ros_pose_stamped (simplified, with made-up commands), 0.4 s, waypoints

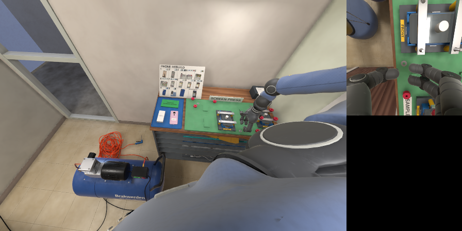R 332 -744 82, 0 0 -100, 78 -63 0, 19, tips 0 -23 158, 15 19 160, -15 19 160. Base. Head -28 52. Camera 118 -47 878, 54 -28 -79, -47 -88 -1
pose: {position: {x: 0.3324, y: -0.7437, z: 0.0825}, orientation: {x: 0.902, y: 0.431, z: -0.001, w: 0.000}}
gripper: {position: 0.0194}
thumb: {thumb_x: 0.0000, thumb_y: -0.0227, thumb_z: 0.1581}
index: {index_x: 0.0152, index_y: 0.0191, index_z: 0.1598}
middle: {middle_x: -0.0152, middle_y: 0.0194, middle_z: 0.1597}
base: {forward: 0.0000, left: 0.0000, turn_left: 0.000}
head: {pan: -0.488, tilt: 0.907}

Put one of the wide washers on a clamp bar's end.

pose: {position: {x: 0.3285, y: -0.7436, z: 0.0138}, orientation: {x: 0.906, y: 0.422, z: 0.001, w: 0.001}}
thumb: {thumb_x: 0.0000, thumb_y: -0.0217, thumb_z: 0.1581}
index: {index_x: 0.0152, index_y: 0.0201, index_z: 0.1598}
middle: {middle_x: -0.0152, middle_y: 0.0204, middle_z: 0.1597}
head: {pan: -0.487, tilt: 0.907}
